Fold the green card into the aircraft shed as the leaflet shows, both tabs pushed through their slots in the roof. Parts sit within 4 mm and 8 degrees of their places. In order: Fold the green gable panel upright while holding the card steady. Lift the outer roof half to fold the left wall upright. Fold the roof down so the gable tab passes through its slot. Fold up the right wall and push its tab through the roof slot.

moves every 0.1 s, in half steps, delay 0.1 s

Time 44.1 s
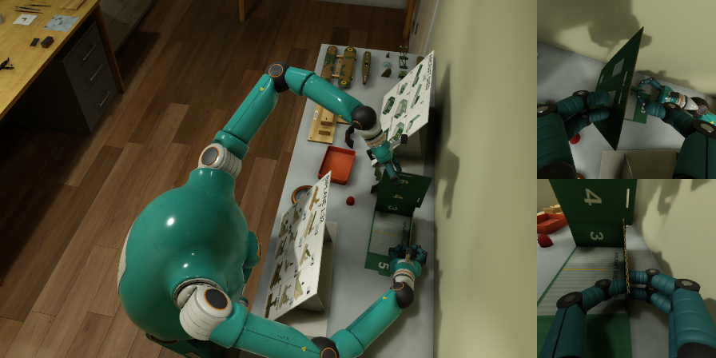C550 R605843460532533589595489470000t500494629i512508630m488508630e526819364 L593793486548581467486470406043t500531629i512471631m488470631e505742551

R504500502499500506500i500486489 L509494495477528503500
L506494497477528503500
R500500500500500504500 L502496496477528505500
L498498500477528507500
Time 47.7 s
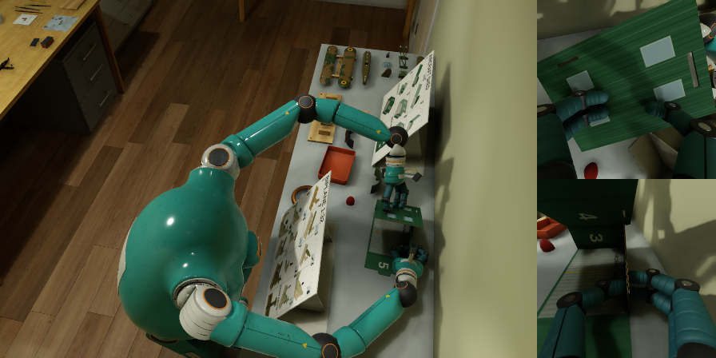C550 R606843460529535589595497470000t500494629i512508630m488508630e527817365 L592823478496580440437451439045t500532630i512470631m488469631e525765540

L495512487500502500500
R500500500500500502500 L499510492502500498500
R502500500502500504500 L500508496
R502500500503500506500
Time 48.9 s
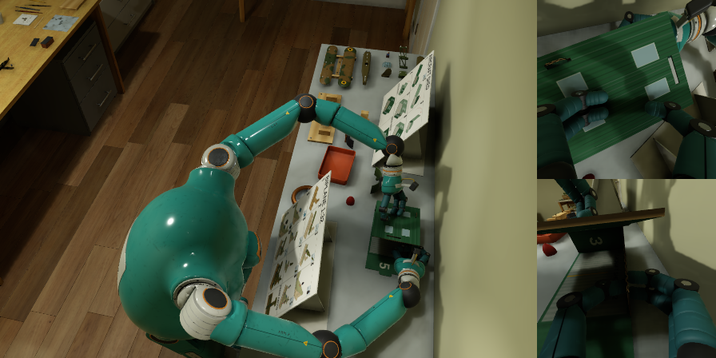C550 R606844460528535589595502470000t500494629i512508630m488508630e528817367 L591829474501583444435459437044t500532630i512470631m488471629e525764540

R498498502500500498500
R500498504
R500498504 Lm500497503
R500500500 Lm500496504
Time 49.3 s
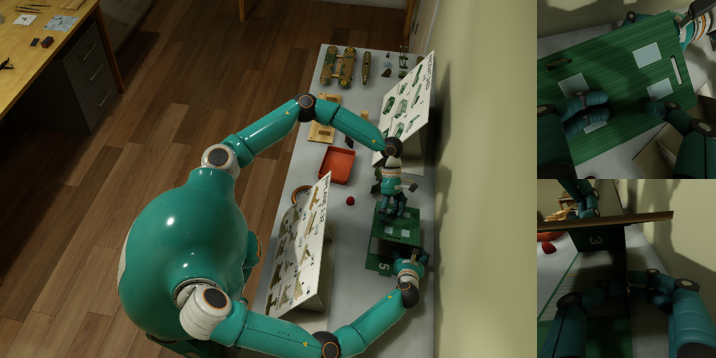C550 R606844460528535589595501470000t500494629i512508630m488508630e527817366 L591829474502584445434460436044t500532630i512470631m488472629e524763540

hold
Lm500495505
hold
Lm500494505
Rt500509494i500492496m500493497 L498510496
Rt500501500i500499500m500499500 L498514496m500493505
Rt500499500i500501500m500501500 L498520496500498502500
Rt500497500i500502500m500503500 L498524496m500492505
R500500496498502500500t500496499i500503499m500503499 L498526496m500491506
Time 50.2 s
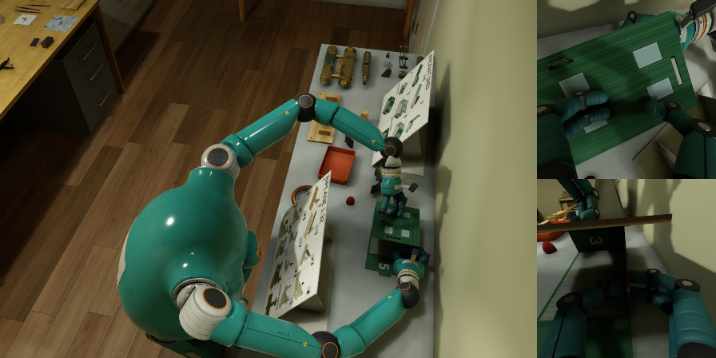C550 R606843460528535589595501470000t500493629i512510631m488510631e527817366 L591829474503584446435461435043t500532630i512470631m488473629e524763540

R495498487496504502500t500491501i500507499m500507500 L496524496498500502500m500490506
R493496473494510503500t500484501i500516499m500516500 L496522496m500488507
R489496458489516505500t500479502i500520500m500519501 Lm500487507
R483494454485520506500i500514500m500513500 Lm500486508
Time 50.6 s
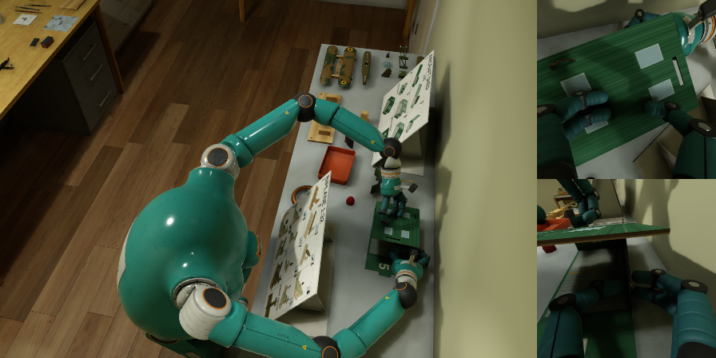C550 R605843457531538587594501466016t500484629i512517630m488517630e527816361 L591830474504584446435461435043t500532630i512470631m488474628e524763540

R481494459485522510500 Lm500485508
R475496469486524512500i500502500 Lm500484508
R470496478490524515500m500501500e500444464 Lm500484508
R470496484492524515500t500500499e495478475 Lm500483508
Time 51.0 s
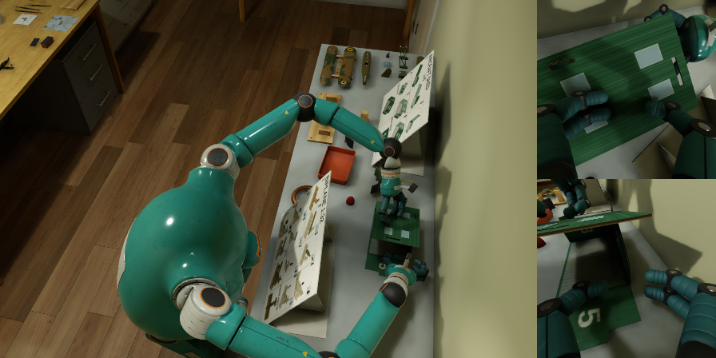C550 R601842448542549576587501451045t500469630i512530630m488530631e528802347 L591830474504584446435461435043t500532630i512470631m488473629e524763540

R469498486492524517500e494496483 Lm500482508
R469496490492526517500
R468494496492526517500 Lm500481508
R470496500494526517500 Lm500480508
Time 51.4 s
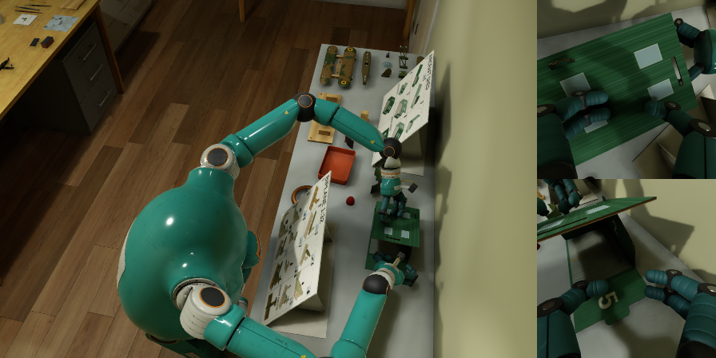C550 R593841444550560562574508433045t500469629i512530630m488530631e526800342 L591830474504584446435461435043t500532630i512470631m488472629e524763540

R476496501496522514500
R482498502497516510500 Lm500479508
R492498501497508506500
R500500502 Lm500478508
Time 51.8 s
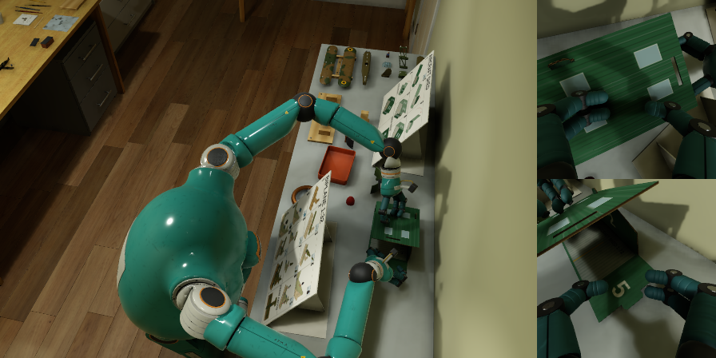C550 R588840444553566554563512423045t500469629i512530630m488530631e526801343 L591829474504584446435461435043t500532630i512470631m488472629e524763540

hold
R504502500
Lm500478508
hold
R506502501 Lm500477508
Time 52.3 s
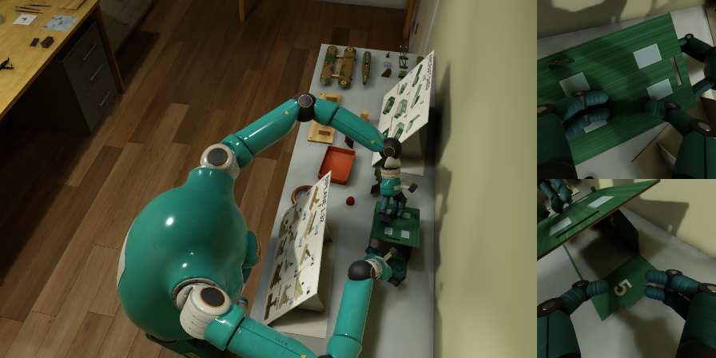C550 R587840444553566553562512423045t500469629i512530630m488530631e527800344 L591829474504584446435461435044t500532630i512470631m488472629e524763540

Lm500477507
hold
Lm500477507
Lm500477507
Lm500477507
Re504484498
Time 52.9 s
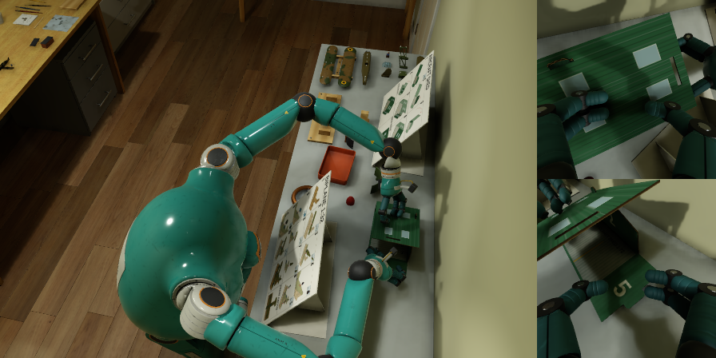C550 R588840444553566553562512423045t500469629i512530630m488530631e527800344 L591829474504584446435461435044t500532630i512470631m488471629e524763540

Re506466497
Re508458499 Lm500476507
Re508458501
hold
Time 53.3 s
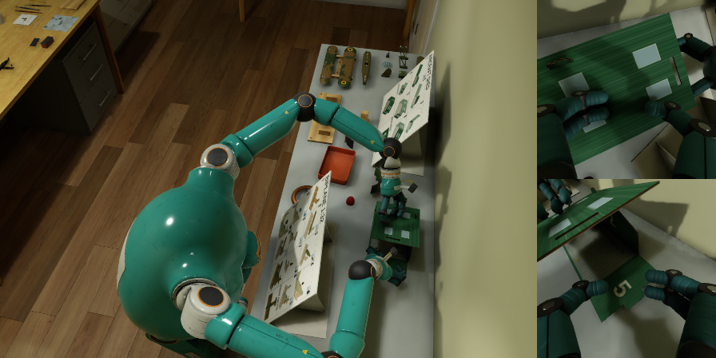C550 R588840444553566553562512423045t500469629i512530630m488530631e528794344 L591829474504584446435461435044t500532630i512470631m488471629e524763540

R504502498
hold
hold
R502502500500502502500
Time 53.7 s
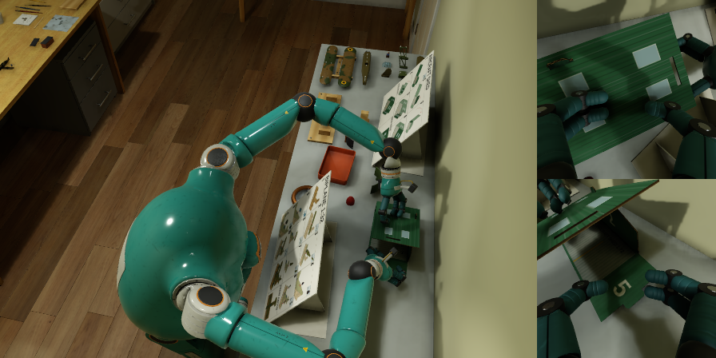C550 R588840444553566553562512423045t500469629i512530630m488530631e528792344 L591829474504584446435461435044t500532630i512470631m488470629e524763540

R496502502499508506500
R487502505499514510500
R481502506498522514500
R477504505500528518500
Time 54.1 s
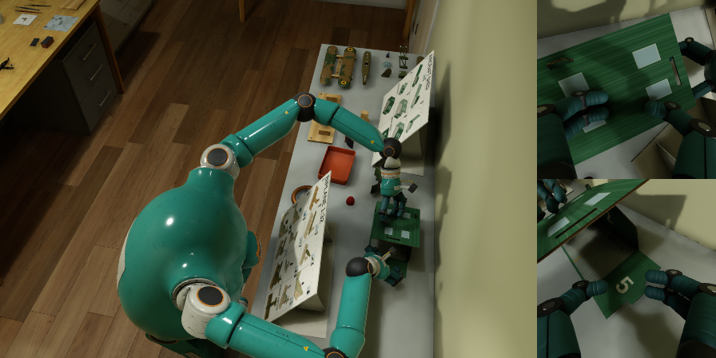C550 R585840444553569548555515418045t500469629i512530630m488530631e529792345 L591829474504584446435461435044t500532630i512470631m488470629e524763540

R477504507500530518500
R479506508500530518500e511496527
R481508508502530518500
R481510506502530518500
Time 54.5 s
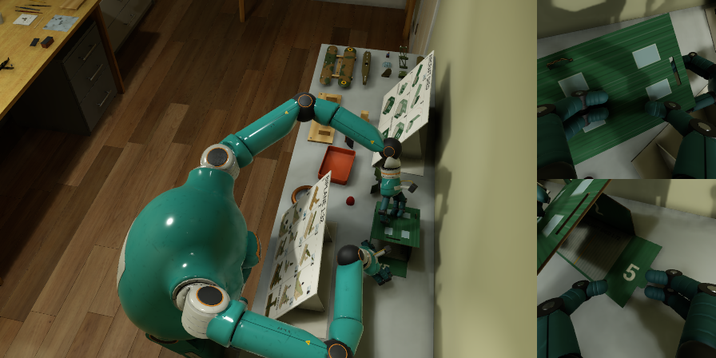C550 R580841445553576537533521408045t500469629i512530630m488530631e531792350 L591829474504584446435461435044t500532630i512470631m488470629e524763540

R483512506502530518500
R489514507502530518500
R495518505500530518500
R499520506500528514500
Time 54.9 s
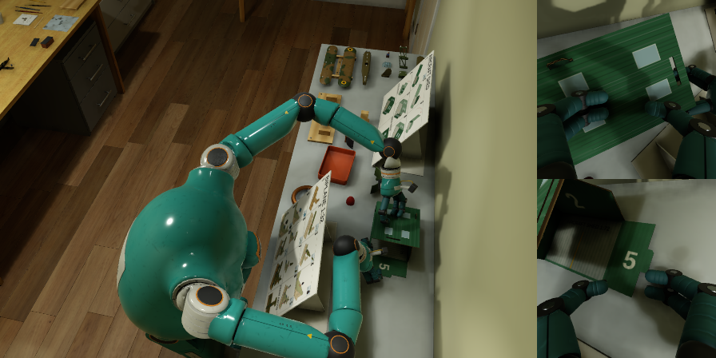C550 R576844446550583526508526404045t500469629i512530630m488530631e533794356 L591829473504584446435461435044t500532630i512470631m488470629e524763540

R503522506501522510500
R505524507499514508500
R505524509499510506500
R505522509500508504500
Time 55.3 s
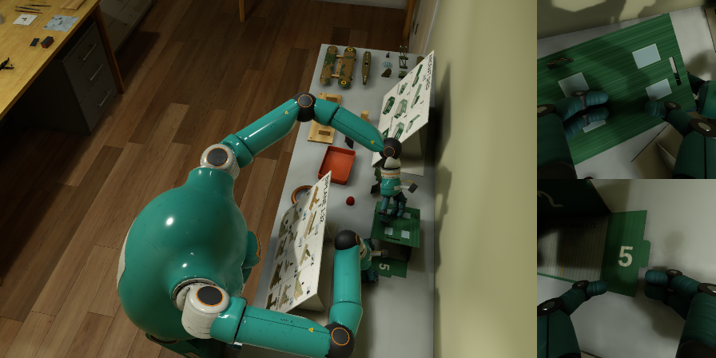C550 R576848448547586519491526404045t500469629i512530630m488530631e534796362 L591829473504584446435461435044t500532630i512470631m488470629e524763540

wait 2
R502510502502500500500m500501502
hold
R502510504
R503510510m500502503
